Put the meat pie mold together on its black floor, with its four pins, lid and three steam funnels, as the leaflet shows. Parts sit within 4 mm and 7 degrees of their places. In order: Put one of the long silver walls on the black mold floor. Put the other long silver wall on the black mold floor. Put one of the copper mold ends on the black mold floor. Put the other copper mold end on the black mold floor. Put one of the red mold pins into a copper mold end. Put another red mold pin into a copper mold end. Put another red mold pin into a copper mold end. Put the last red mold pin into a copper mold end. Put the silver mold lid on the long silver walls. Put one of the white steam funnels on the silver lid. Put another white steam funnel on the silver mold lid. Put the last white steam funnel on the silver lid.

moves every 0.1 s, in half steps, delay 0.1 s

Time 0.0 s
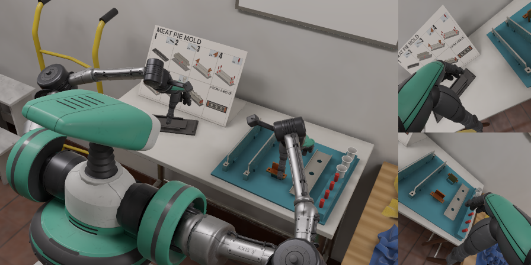C539 R561714486500600500549500587096t515488623i521606624m504606625r487607622l472604602e548688383 L484717548500600500450500413096t515512623i521394624m504394625r487393622l472396602e392691549

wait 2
Ri501500500r500489501l500498501
Ri502500500m501500500r500458494l502476507
Ri502500500m502500500r502437467l506446496
Rm502500500r503449447l507439468
Rr502477457l505461455
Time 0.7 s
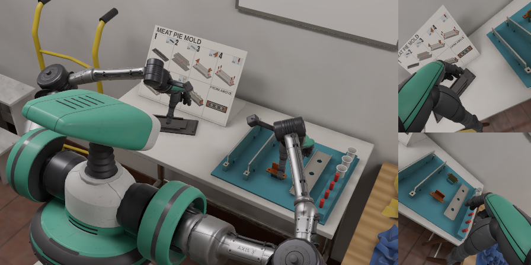C539 R561714486500600500549500587096t515488623i523605624m505606625r488563614l474577609e548688383 L484717548500600500450500413096t515512623i521394624m504394625r487393622l472396602e392691549

Rl501488464
Rr500500496l500500486
Rr500500498l501500496
Rr500500498l501500498 B502503498
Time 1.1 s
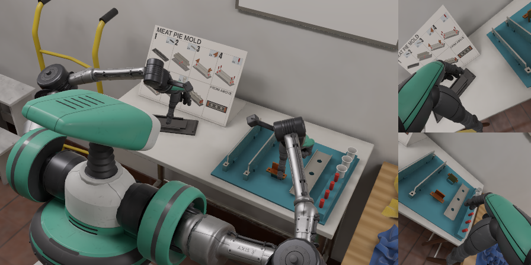C539 R561714486500600500549500587096t515488623i523606624m506606625r490540571l478538563e548688383 L484717548500600500450500413096t515512623i521394624m504394625r487393622l472396602e392691549

Rr500500498 B506510492
Rr500500498 B512520484
Rr500500498l500501499 B517529476
B523538469
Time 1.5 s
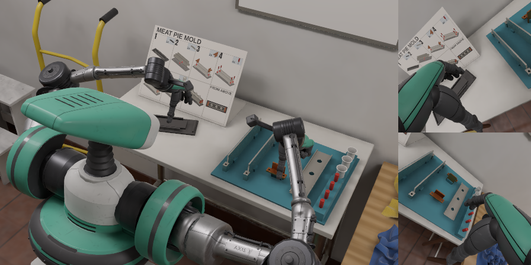C539 R560714487500600501551500586096t515488623i523606624m506606625r490540568l479538561e544688384 L484716550499600500448500415096t515512623i521394624m504394625r487393622l472396602e392691554

Rr500500498l500501499 B527545463
B531550458
B533553456
B535555454
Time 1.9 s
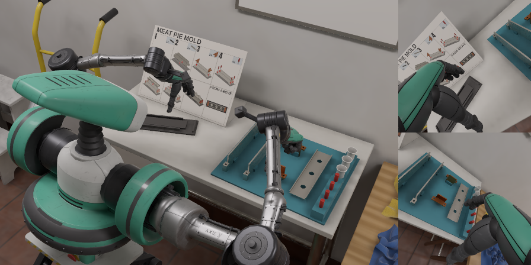C539 R554714493500600500560500580096t515488623i523606624m506606625r490540566l479539560e527688392 L485716564500600500439500421096t515512623i521394624m504394625r487393622l472396602e394691577

R500500502 B535555454
B534553456
B531550459
B527544464
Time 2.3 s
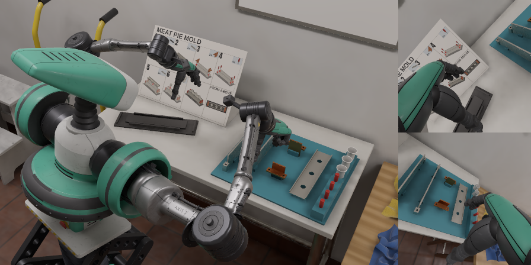C539 R548714500500600500570500572096t515488623i523606624m506606625r490540566l479539560e508688405 L489717580500600500430500429096t515512623i521394624m504394625r487393622l472396602e402691606

B522537470
B517528477
B511519484
B505509493
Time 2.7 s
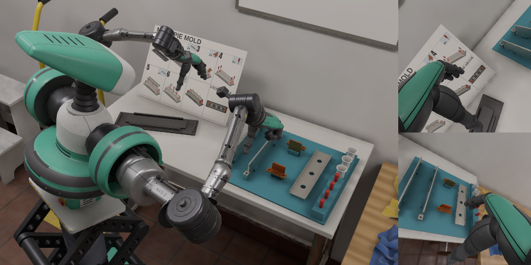C539 R544714508500600500577500564096t515488623i523606624m506606625r490540566l479539560e495688415 L494717593500600499423499437096t515512623i521394624m504394625r487393622l472396602e408691626

hold
hold
hold
hold
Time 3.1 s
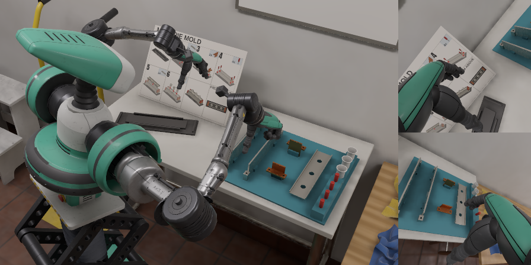C539 R544714508500600500578500563096t515488623i523606624m506606625r490540566l479539560e494688417 L495716594500600500422500438096t515512623i521394624m504394625r487393622l472396602e410691628

hold
hold
hold
hold
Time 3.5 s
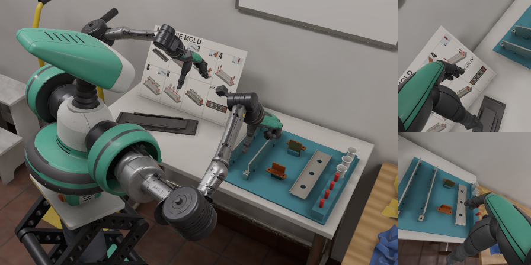C539 R544714508500600500578500563096t515488623i523606624m506606625r490540566l479539560e494688417 L495717594500600500422499438096t515512623i521394624m504394625r487393622l472396602e409691628

R502500500500498500500
R506506503502494502500e508516501
R511514507505484506500e521536506
R517522515505474508500e533552513
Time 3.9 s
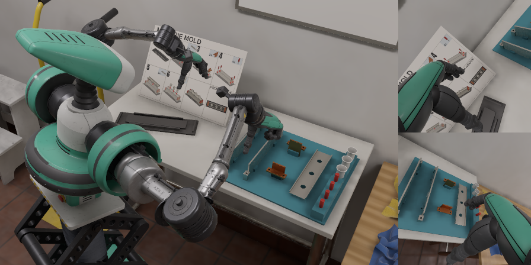C539 R544714508499600501576500564096t515488623i523606624m506606625r490540566l479539560e494690417 L495717594500600500422500438096t515512623i521394624m504394625r487393622l472396602e409691628

R521530528505464508500e544560524
R518538547507456507500
R512542565506448503500e559566551
R503540580504442500500r500501500e560554567
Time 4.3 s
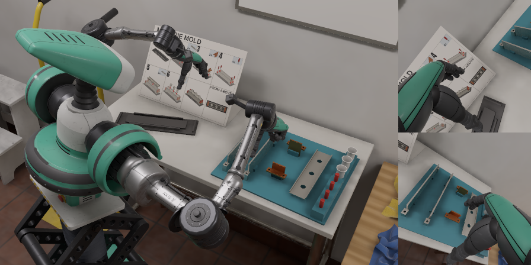C539 R548719513494600503561501579096t515488623i523606624m506606625r490540566l479539560e504703422 L495717594500600500422500438096t515512623i521394624m504394625r487393622l472396602e409691628

R494532591501438494500e557536573
R486528592499442490500e551522578
R483520582499450488500e540510571
R484512566499458490500e529502556
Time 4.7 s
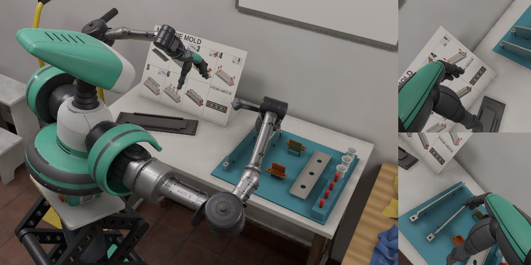C539 R548728533494600502516499599096t515488623i523606624m506606625r490540566l479539560e516712438 L495717594499600500422500438096t515512623i521394624m504394625r487393622l472396602e409691628

R488508543499472492500e517500537
R494504521500486496500e508500517
hold
hold
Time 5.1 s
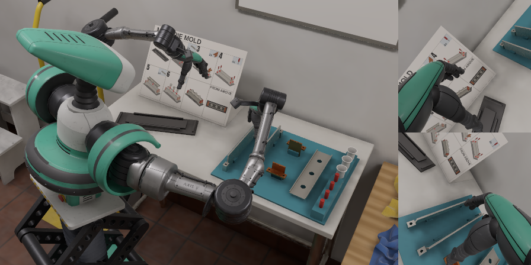C539 R545730543500600500494500600096t515488623i523606624m506606625r490540566l479539560e521712447 L495717594499600500422500438096t515512623i521394624m504394625r487393622l472396602e409691628

R498498500
hold
R500500502500496500500t500505501i500492501m500495500 L488500505500502500500
R505504506502490500500t500510501i500486501m500489500 L467500513498508500500
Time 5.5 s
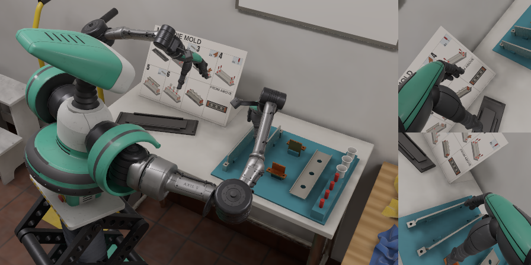C539 R545730543500600500494500600096t515488623i523606624m506606625r490540566l479539560e521712447 L495717594500600500422500438096t515512623i521394624m504394625r487393622l472396602e409691628

R509506511502482500500t500511501i501486501m500488500 L446500521496512498500
R511508515500474500500t500513500i501489500m500488500 L426498529494516499500
R512508517500470500500t500512500i500489500m500488500 L417500533494520499500
R514508517500470498500t500512500i500489500m500488500 L415500534494520499500
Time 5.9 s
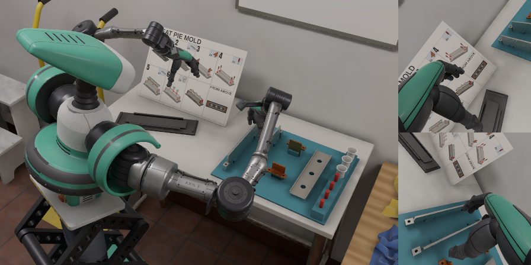C539 R547732545500600501481499598076t515500624i524589626m506593625r490540566l479539560e522713451 L484717598500600497417499444096t515512623i521394624m504394625r487393622l472396602e396695632

R516510517500472498500t500513500i500489500m500488500 L415500534494520501500
R516510517500472500500t500512500i500488500m500488500 L415498534494520501500
R514510517500470500500t500510500i500488500m500488500 L415500534494520501500
R514510517500470500500t500509500i500489500m500488500 L415500534494518501500
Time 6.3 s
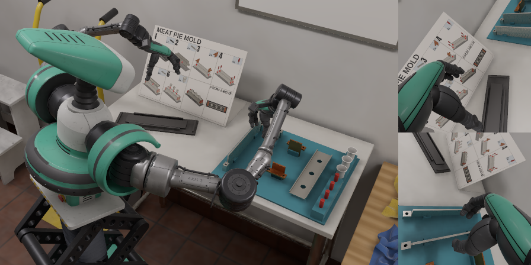C539 R550734549500600501460499592046t515516624i524575626m506578625r490540566l479539560e525715461 L466717605501600493409498458096t515512623i521394624m504394625r487393622l472396602e372700633

R514510517500470500500t500509500i500494500m500495500 L415500534494518501500
R514510517500470500500t500508500i500497500m500495500 L415500534494520499500
R514508517500470498500t500503500m500496500 L415500534494520499500
R514508517500472498500i500498500m500499500 L415498534494520501500
